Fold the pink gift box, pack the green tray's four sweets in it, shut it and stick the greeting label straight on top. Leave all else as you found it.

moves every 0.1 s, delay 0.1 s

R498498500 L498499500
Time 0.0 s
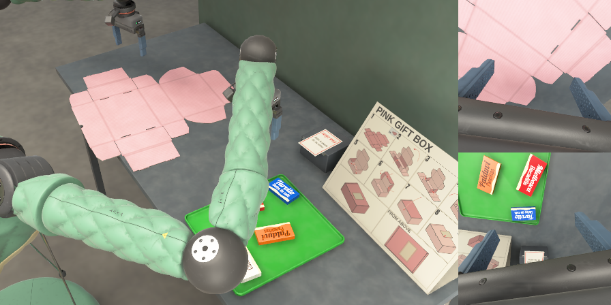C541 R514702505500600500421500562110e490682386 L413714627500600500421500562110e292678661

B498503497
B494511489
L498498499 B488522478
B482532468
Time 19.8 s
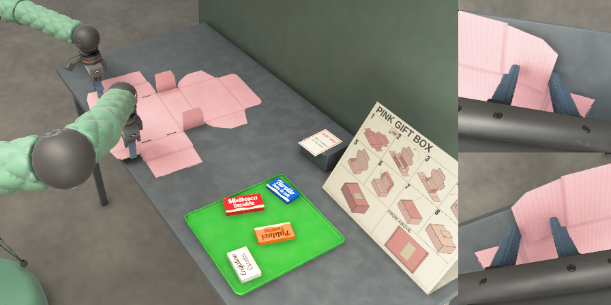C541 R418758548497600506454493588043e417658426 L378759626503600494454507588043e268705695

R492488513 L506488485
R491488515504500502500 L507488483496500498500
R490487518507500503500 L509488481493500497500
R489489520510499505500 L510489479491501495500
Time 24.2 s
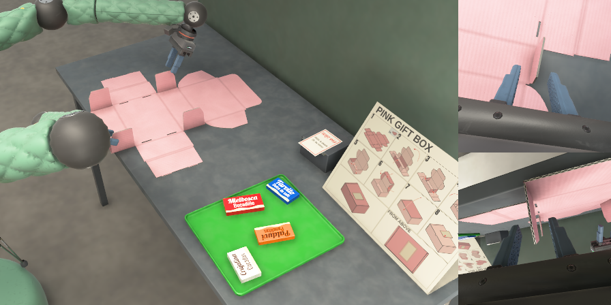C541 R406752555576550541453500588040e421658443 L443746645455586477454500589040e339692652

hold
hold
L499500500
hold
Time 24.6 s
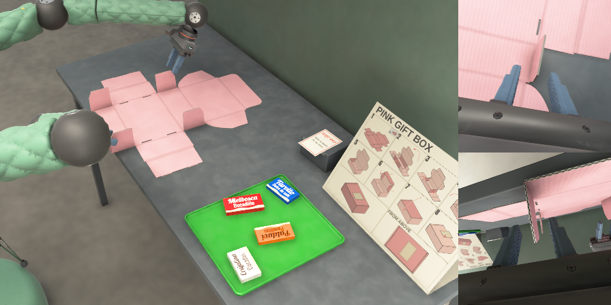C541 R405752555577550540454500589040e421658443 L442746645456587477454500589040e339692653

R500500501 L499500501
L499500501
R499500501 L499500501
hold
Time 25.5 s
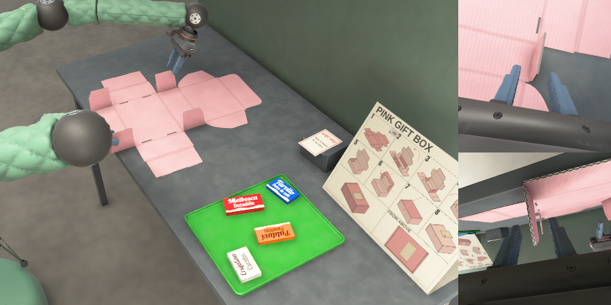C541 R407753556577549540453500589040e421659444 L442747645456587477454500589038e339693653

R511506507 L487520494
R502501502500500500464 L488516495499500500464
R498498500 L493508496
hold
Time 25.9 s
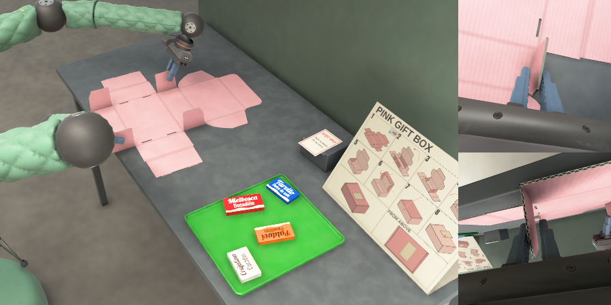C541 R411756559577550540454500589005e422661445 L438755643456587477454500589005e335696657

L499499499
R500498500499500501500 L498499499501500500500
R502496501497500505500 L498498499501500498500
R504495502495500509500 L497497499502500495500
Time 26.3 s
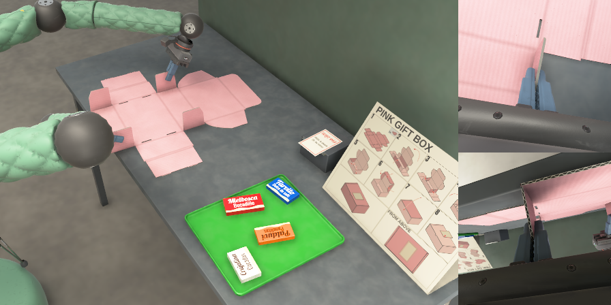C541 R411755559576551540453501589002e422660445 L438755643456587477454500589002e335697658

R506493503493501514500 L495495498504500492500
R508494505491501518500 L493494497506500489500e487492512
R510493506489501521500 L491493496507500485500
R512493507488501523500e493483500 L489493495509501482500
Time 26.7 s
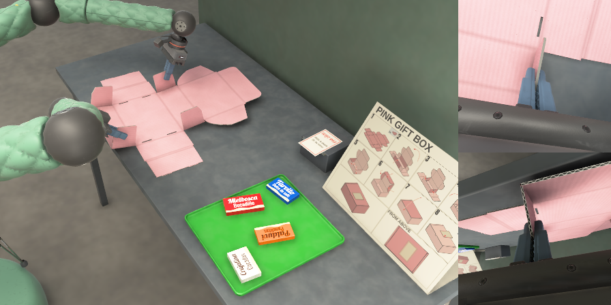C541 R414753560563571533453501588002e419654440 L436754642468593484453499588002e329694663

R513494508488501524500e496487505 L488493495510501480500
R514495508488502524500 L487493494510501479500
R515499508488502523500 L487494493510501479500
R515500508488502523500 L486496492510502480500
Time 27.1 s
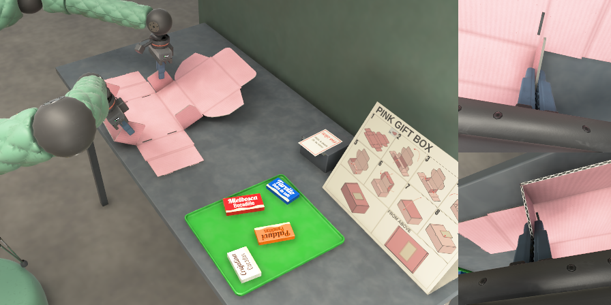C541 R419752563534593517452501588002e416648439 L432751641497600499452499588002e314687674

R515502508488502523500 L486497491510502480500
R515503508488502523500 L485499491509502480500
R513506508488502522500 L485501491509502481500e475502513
R512507508488502522500e511527534 L485502491508502483500
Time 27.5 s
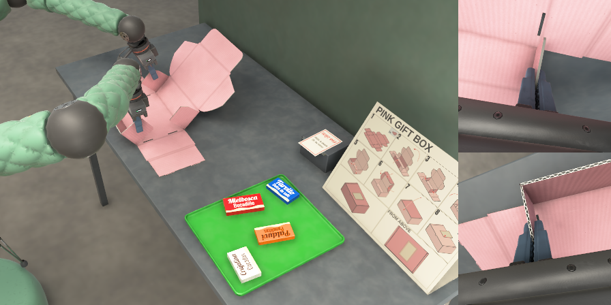C541 R424752565500600500452500588002e419654445 L427750638527595515452500588002e299686682

R511509507489501521500 L485504490507502486500
R509509506491501518500 L485506490506502489500
R506509505493501513500 L485508490505502492500
R504507503495502509500 L486510489504502493500
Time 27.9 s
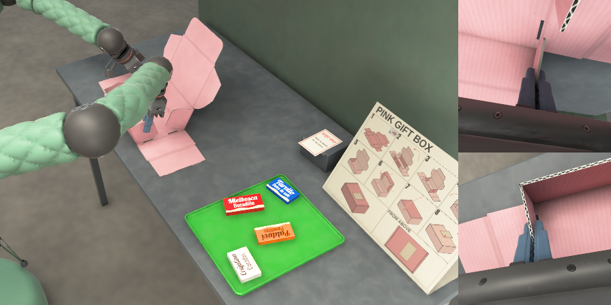C541 R429755568471594484452500588002e423664455 L422751636547584526453500588003e290686687

R502506503497502506500 L487511491503502495500
R501505502499502503500 L490512492502502496500
R500505502500501501500 L492511493503501495500
R500504501500501500500 L494511494504501493500e500509501
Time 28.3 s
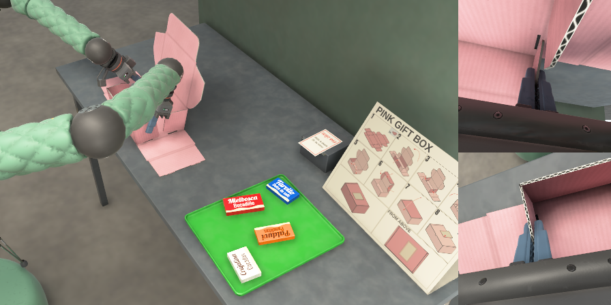C541 R430756568462590479452500588002e424669461 L418753633556577530453500588003e285689689

L497508496504501492500e500510501
L499506497505502490500e498512502
L501503498505501490500e499515502
R499503501501502499524e501504506 L501501499505501491500
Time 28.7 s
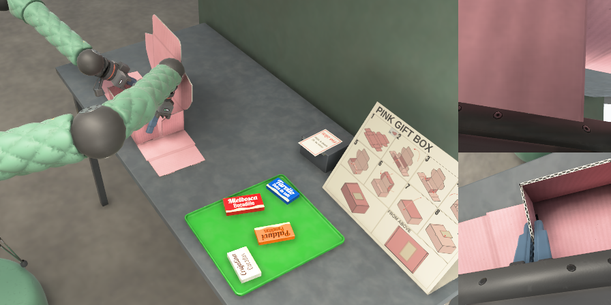C541 R430756569461590479452500588002e424669462 L416756633567565535453500588002e283693690

L501500499
R498503500501501498500
hold
R499499499
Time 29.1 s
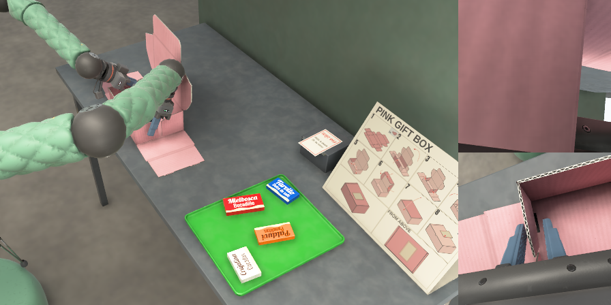C541 R430758569462590479453500588026e424669462 L417755632569562536454500589002e283694690

hold
R499494499
R499483499
R500469498
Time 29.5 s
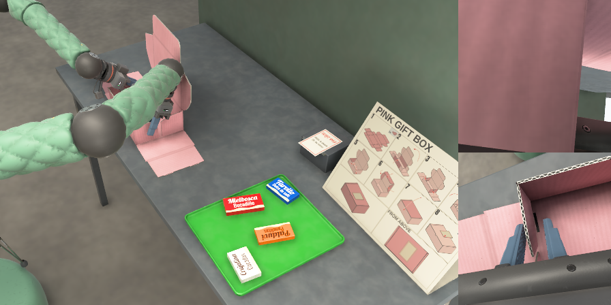C541 R430756569462590480453500588026e424669461 L417755632570562536454500589002e283694690

R501458497e496486500
R506460489504501500500e495482489
R518474473513503500500e497492458
R529490456522504500474e499508429 L500501499
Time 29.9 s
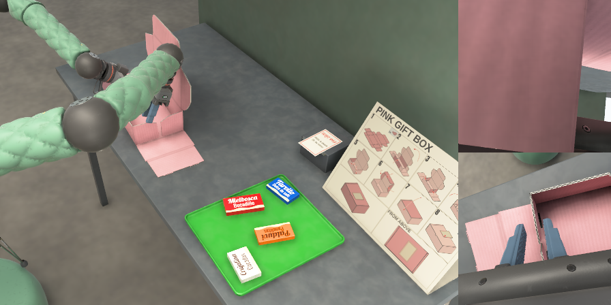C541 R431741567462591483454497589026e422661457 L417755632570562536454500589002e283694690

R535497447526505500500e497519416 L501501498502500497500
R535497448527505500500e493526417
R537501449528506499500e490537418
R539509449530506499500e487549420
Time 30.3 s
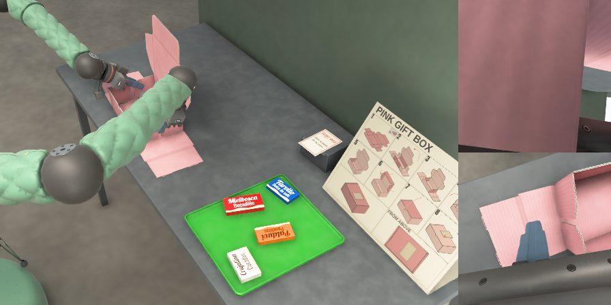C541 R447740544463590525461461583000e418669415 L417755632570561536454500589002e282694691

R538524455531506500500e486557432
R537541465531506500500e487562447
R526539479523505499500e493550471
R512521492511503499500e498526490
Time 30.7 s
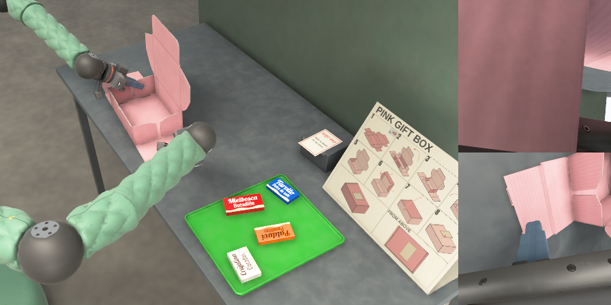C541 R461752530466574558466433566000e413686394 L417755632570561536454500589002e282694691

hold
hold
hold
hold
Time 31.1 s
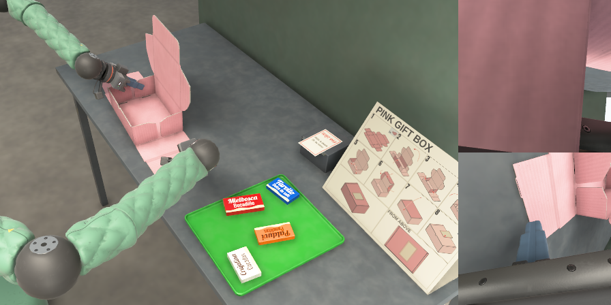C541 R462755529468571562467430563000e412692389 L417755632570562536454500589002e283694691

hold
R498498501
hold
R498497501
R498498501
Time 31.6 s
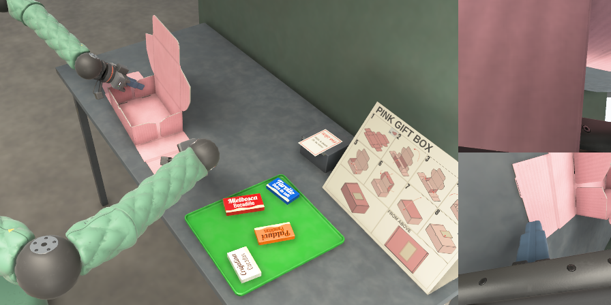C541 R462755529468571562467430563000e412692390 L417755632570562536454500589002e283694691

hold
R498501501 L499501502501499497500
R499508501 L499501503499499496500
R498516502 L499501504496500495500
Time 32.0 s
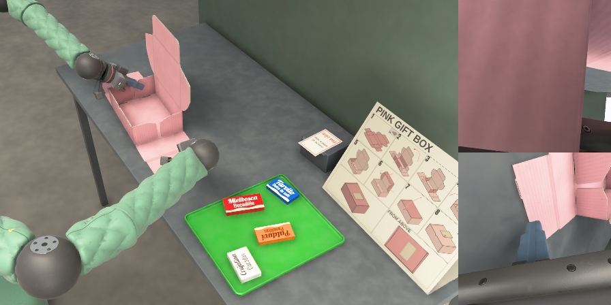C541 R462756529468571562467430563000e412692390 L417755632570561536454500589002e282694691

R497518504 L498501504494500494500
R496515507 L498501504495500494500
R494509510e507504513
R491504514e507501514
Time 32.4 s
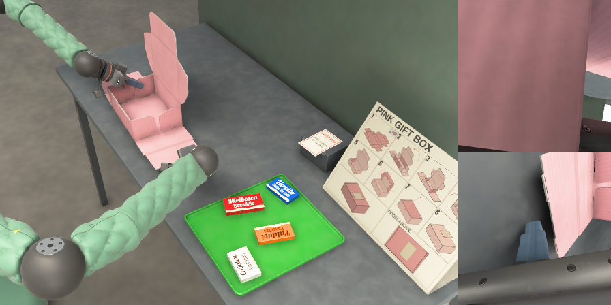C541 R461763531467571562467430563000e413695391 L416755633573561531454509588002e279697692

R489500518e508500516
R488496520e509501518
R489483519e507495515 L500501501503500499500
R491472515500500500510e505491512 L501502500505500500500
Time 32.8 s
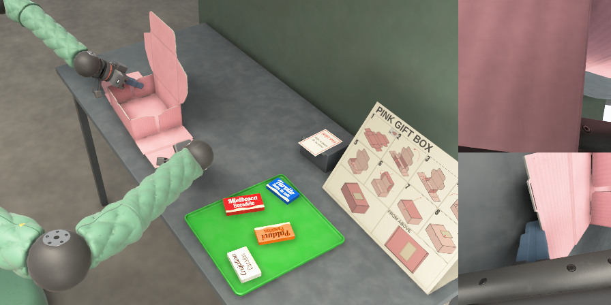C541 R457763538468571562467430563000e415694395 L416755633573561532454509588002e278697692

R492467514501500501500e505488513 L502501497507500500500
R492470514501499501535 L502501497506500500500
R491472515 L501502499
R489471518500500500530
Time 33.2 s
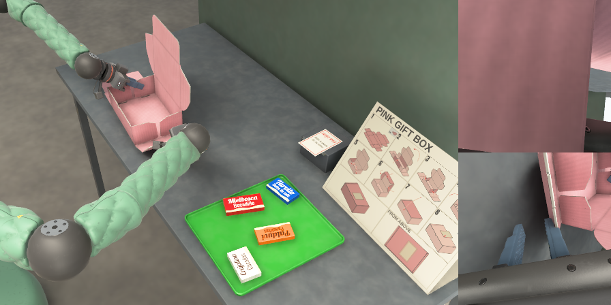C541 R455751543466570563467429562035e415690397 L416755632570561537453500588002e282695691

R486474523
R485479527500500500517e508490522
R482482533e510489528
R480486537e511491532
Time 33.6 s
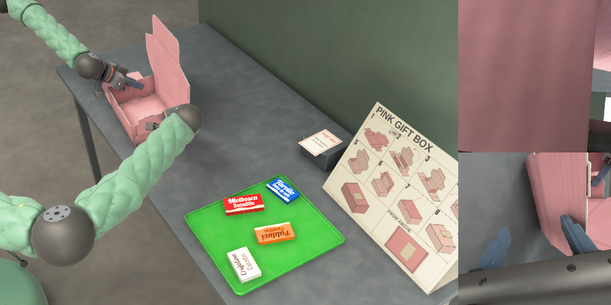C541 R449742553466570563467429562072e417685402 L416755632570561536454501589002e282695691

R478492540e511494533
R477496541e511497535
R477501539502500501500e511504533
R481506534e510507530
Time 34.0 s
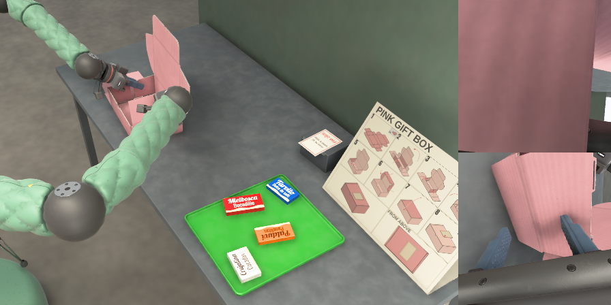C541 R440740571466570563468428562072e421681417 L416755632571561536454501589002e282695691

R487510523496500498500e507494530
R491511514489500494500e504478534
R494511508485500491500 L500502500502500499500
R497510505484500490496
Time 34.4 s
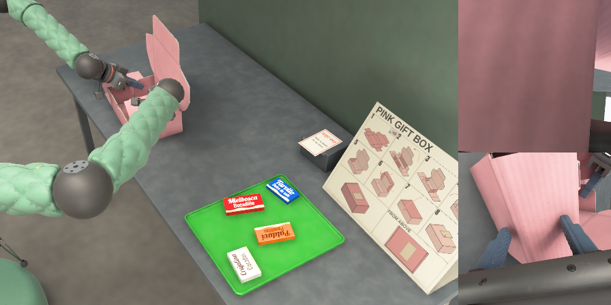C541 R436744578469576557465435567072e423676425 L417755632570561536454500589002e282695691

R498511502483500489500
R499511501485500489491
R500512501486500487500e495470537
R501513501488501485490
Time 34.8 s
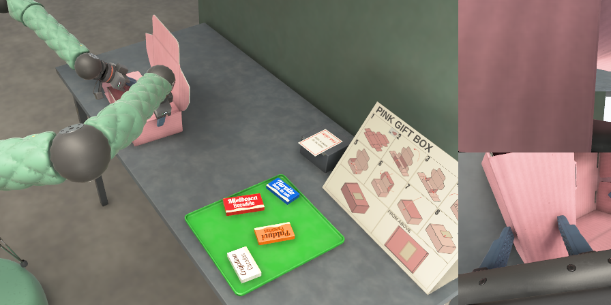C541 R436748579482590539457457579064e422663437 L416755632570561537454500589002e282695691

R503515500491502483500
R503516499493502483491e496486526 L501502499
R504517498493502484500e500497523
R504518498492503484492e502504523
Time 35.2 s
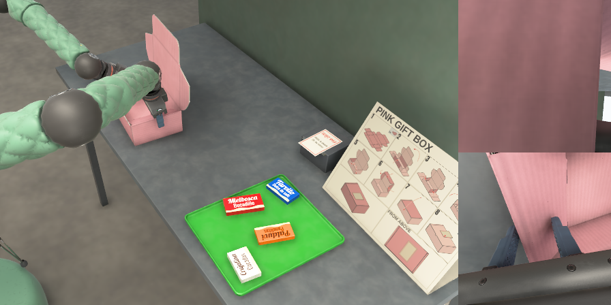C541 R437753578505596526451480585047e418650448 L416755633570561537453500588002e283695691

R504516497492503484500e503506523
R504514497492504484493e504509523
R505512494492505484500e505511521
R506510493494505485490e506516517
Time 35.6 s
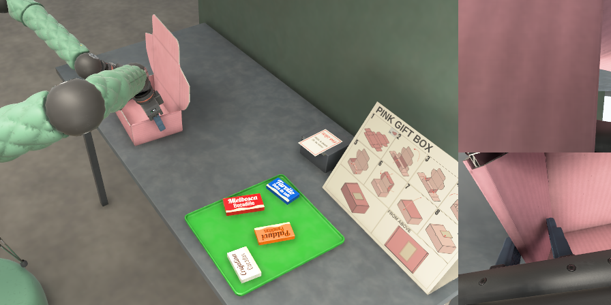C541 R439759578530595512454503589035e418650458 L416755633570561537453500588002e283695691

R505505493497503487485e505514509
R504504493500502490490e505514503
R504504494502501495490
R504505494505499500490
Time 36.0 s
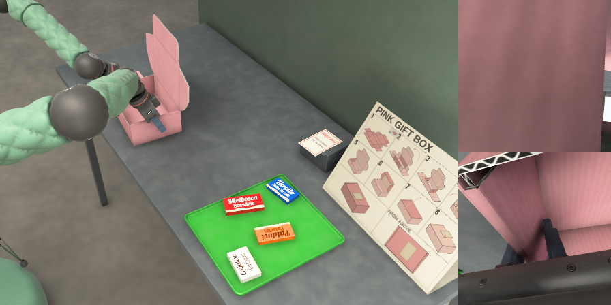C541 R440759576540591513456506589024e419653455 L416755633570561537453500588002e283695691

R504505494507497502490
R504504494506497503490
R503504495501499501491
R503504496497501499492
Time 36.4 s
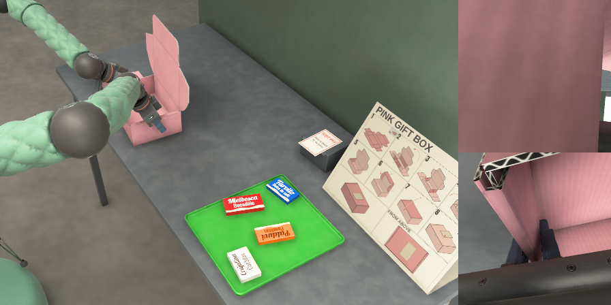C541 R440759576535591524452496588015e420657448 L416755633570561537454500589002e282695691

R502504498496501498493
R502504498498500498494
R501504498499499499495
R501504498500499500495
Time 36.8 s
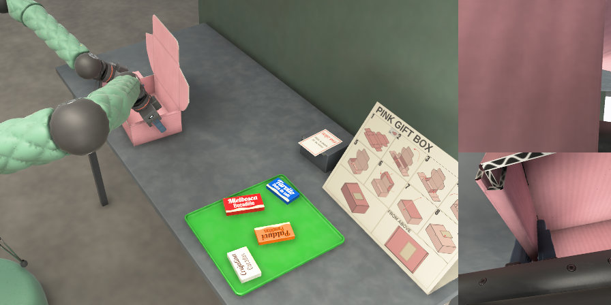C541 R441759575537591520453500588009e420656449 L416755632570561537454500589002e283695691

R501504498500500500495 L501502499
hold
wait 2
R500509500500499501504
R499515501
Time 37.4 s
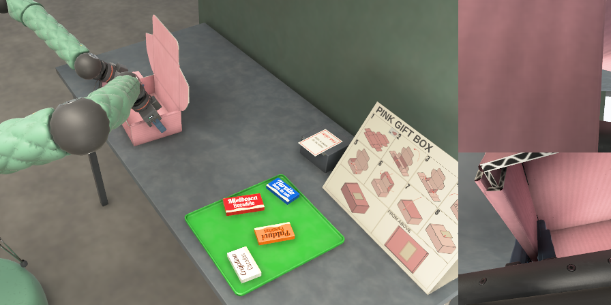C541 R441759575538591520454500589009e420656449 L416755632570561537454500589002e282695691

R499521501
R499526501501499501504
R500527501
R500525501501499500504
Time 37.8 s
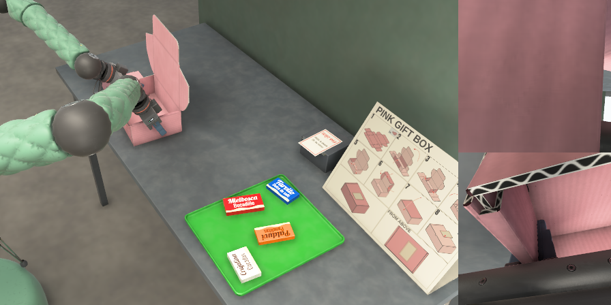C541 R441762575537591519454500589010e421658450 L416755632570561537453500588002e283695691

R500524501
R501523501502499499510
R501523502502499498506
hold
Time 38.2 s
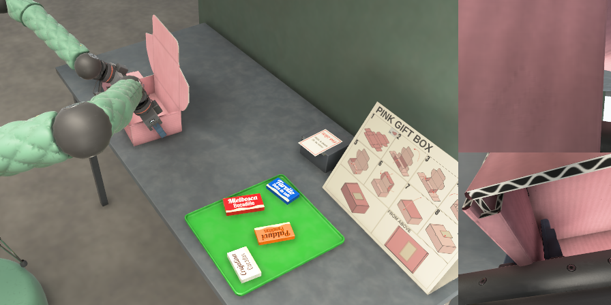C541 R440764575533592519453499588020e422659451 L416755632570561537453500588002e283695690

R503520501
hold
hold
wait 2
R503506502e501501509
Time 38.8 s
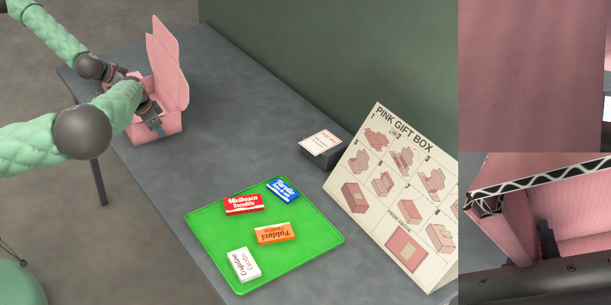C541 R440764575532593520452498588016e422660450 L416755632570561537453500588002e283695690

R502492503500501496503e499496507
R500480502495501505500e503509502
R497472500491501515500e505514503
R496477497493500513500
